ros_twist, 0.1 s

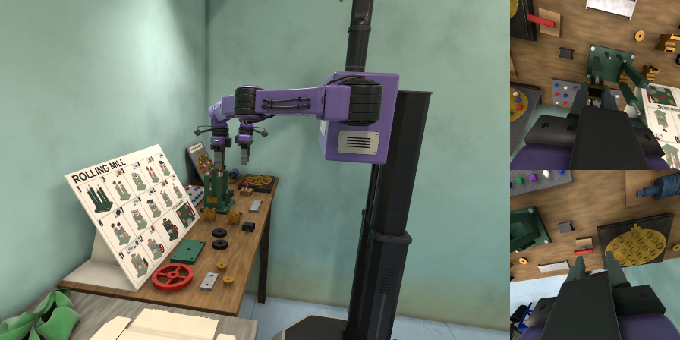R 439 -290 151, 1 1 -100, -1 -100 -1, 41. L 514 -121 163, 0 0 -100, 1 100 0, 26. Base. Camera 214 1000 452, 13 -96 -25, -99 -15 4

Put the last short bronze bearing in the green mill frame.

right_twist: {linear: {x: 0.000, y: 0.000, z: 0.000}, angular: {x: 0.00, y: 0.00, z: 0.00}}
right_gripper: {position: 0.041}
left_twist: {linear: {x: -0.002, y: -0.003, z: -0.063}, angular: {x: 0.01, y: -0.32, z: 0.00}}
left_gripper: {position: 0.024}
cmd_vel: {linear: {x: 0.000, y: 0.000}, angular: {z: 0.00}}
